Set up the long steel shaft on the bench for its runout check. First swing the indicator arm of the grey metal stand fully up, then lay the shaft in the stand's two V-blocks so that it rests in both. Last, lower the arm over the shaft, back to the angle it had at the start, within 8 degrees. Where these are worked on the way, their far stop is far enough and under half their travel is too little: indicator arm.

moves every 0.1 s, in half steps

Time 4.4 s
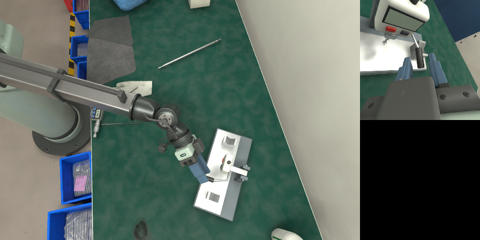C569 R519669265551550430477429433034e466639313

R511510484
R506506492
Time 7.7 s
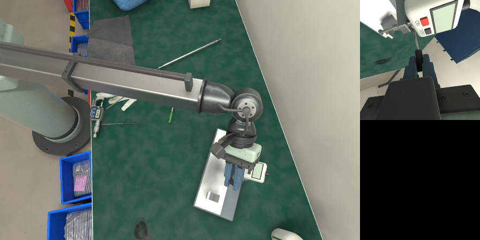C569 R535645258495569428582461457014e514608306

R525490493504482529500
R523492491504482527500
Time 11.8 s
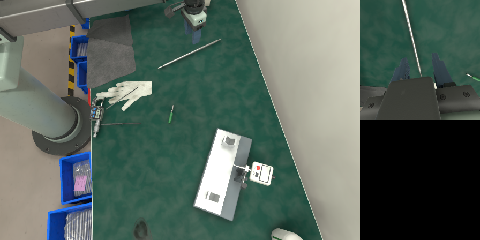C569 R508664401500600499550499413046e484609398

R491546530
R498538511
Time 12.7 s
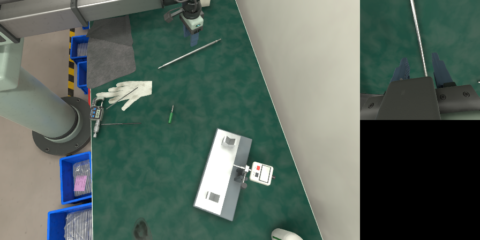C569 R507673405500600500550500413046e483617401

R503550499
R503564499502502501485
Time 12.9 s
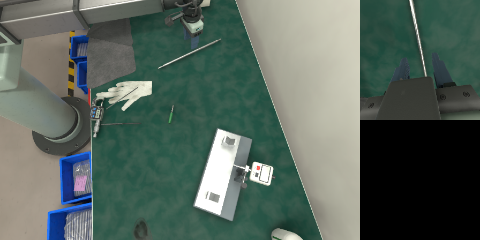C569 R507678405500600500550500413046e483622401

R503564499
R503554499
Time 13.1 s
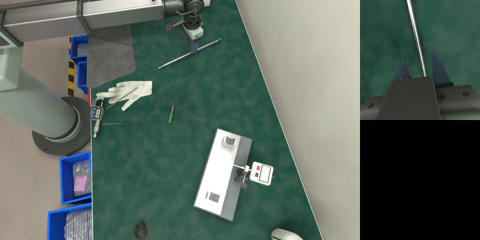C569 R508685405500600500549501413037e483628401

R502542501
R500532500
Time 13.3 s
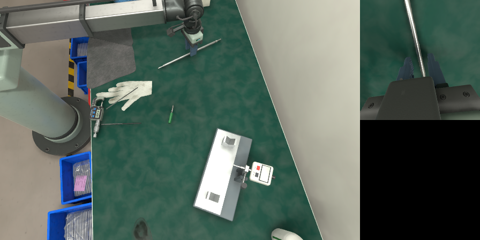C569 R508690405499600500549501413031e484633401

R500522500
R500514500
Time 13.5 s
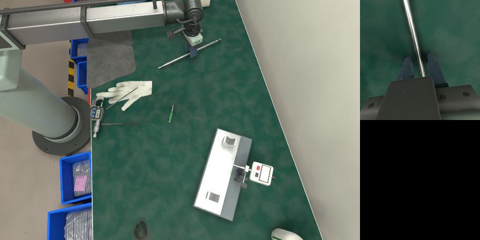C569 R508693405500600500549501413031e484635401

R500506500
hold
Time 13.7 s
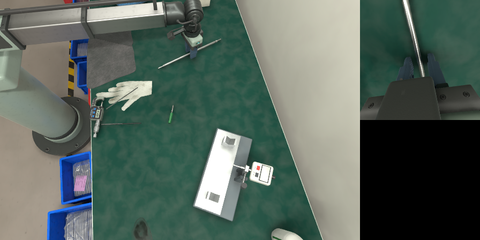C569 R508694405500600500549501413031e484636401

R500500500500500500469
hold
hold
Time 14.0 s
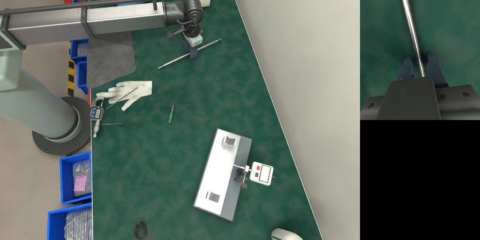C569 R508694405500600500549501413030e484636401

hold
hold
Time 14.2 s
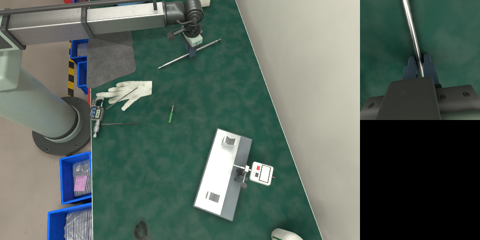C569 R508694405500600500549501413012e484636401

hold
hold
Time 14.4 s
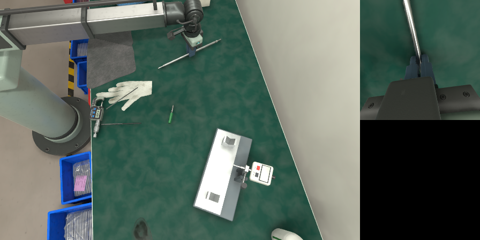C569 R508694405500600500549501413009e484636401

hold
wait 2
R500484500
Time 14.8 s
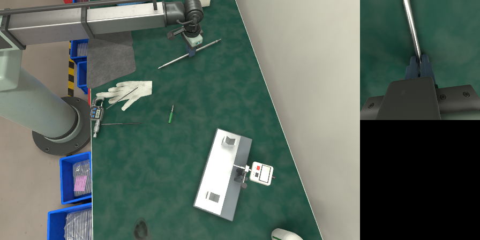C569 R508694405499600500549501413009e484636401

R500464500
R500440500
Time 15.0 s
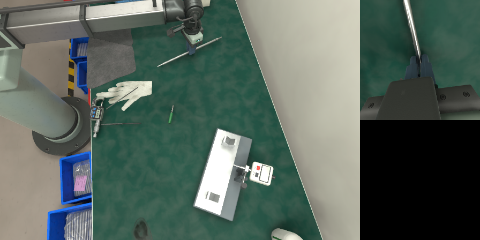C569 R508689405500600500549501413009e484633401

R501420496498498499500
R499408480498496496500
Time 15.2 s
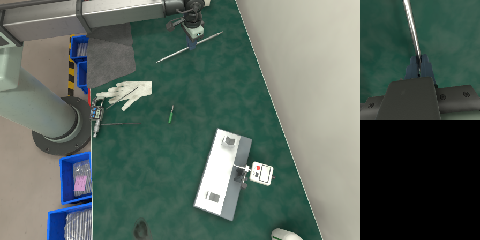C569 R508679404500600500550500413009e484625401

R499404463496494495500
R500420437493492493500
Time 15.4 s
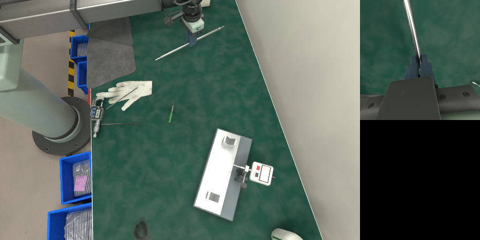C569 R508669399503600498552497415009e482616398

R498436414492488490500
R499456402489484488500
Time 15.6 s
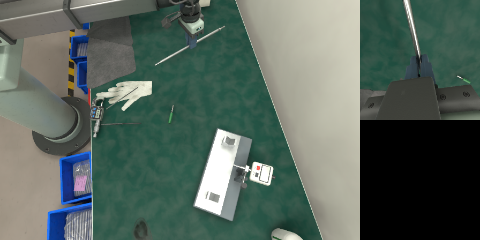C569 R508663389507600495556492417009e480610391

R498470397486482485500
R500480391487482484500
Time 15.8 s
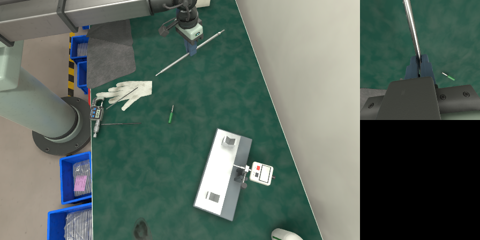C569 R508660377513599491561484422009e476607383

R500486391487480484500
R501490392487480484500
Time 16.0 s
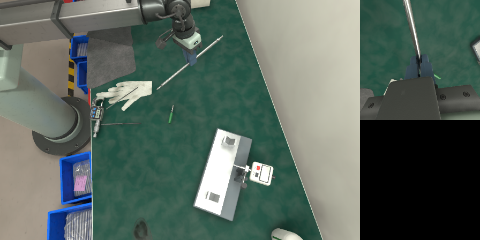C569 R508659365520597487566477428009e472606374

R500492391485482483500
R499492388485482483500
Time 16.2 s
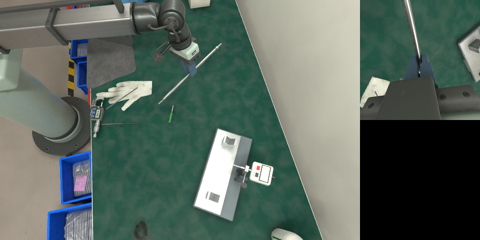C569 R508658353528595484569469434009e468607365

R499492392487480484500
R499492392487480484500
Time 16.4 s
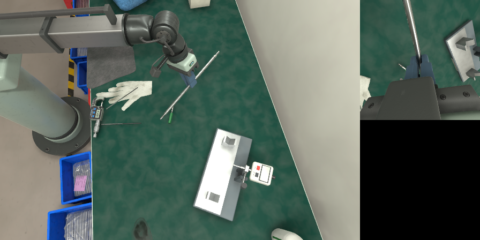C569 R508658341535592482572462442009e464607356

R499494392485482483500
R500496393484482484500
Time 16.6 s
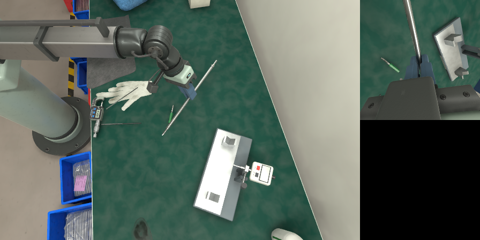C569 R508657329542589480573454449009e460609346

R500494393486482485500
R500494393487482484500
